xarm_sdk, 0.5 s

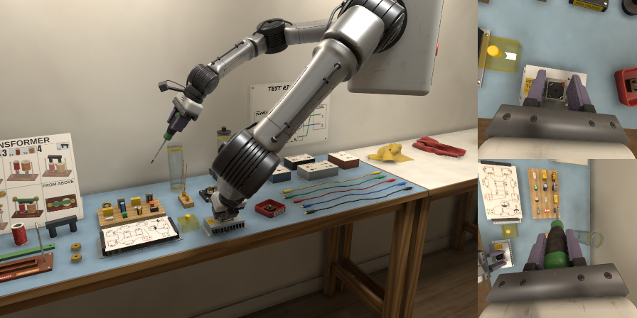R 629 87 1125, 53 23 -82, 77 -54 34, 29. L 438 140 875, 51 -45 -74, -66 -75 0, 38. Base. Camera -58 1043 1398, 41 -85 -32, -90 -43 -2
right.set_servo_cartesian([628.9, 87.0, 1125.3, 157.3, -27.6, 65.6])
right.set_gripper_position(262)
left.set_servo_cartesian([438.2, 140.2, 875.0, 179.8, -42.6, -40.9])
left.set_gripper_position(341)
base.move(0.0, 0.0, 0.0)

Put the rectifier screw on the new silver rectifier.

right.set_servo_cartesian([629.0, 87.0, 1125.6, 157.3, -27.6, 65.6])
right.set_gripper_position(0)
left.set_servo_cartesian([401.0, 84.8, 902.9, 179.8, -41.5, -34.2])
left.set_gripper_position(302)
base.move(-0.1, -0.1, 0.0)
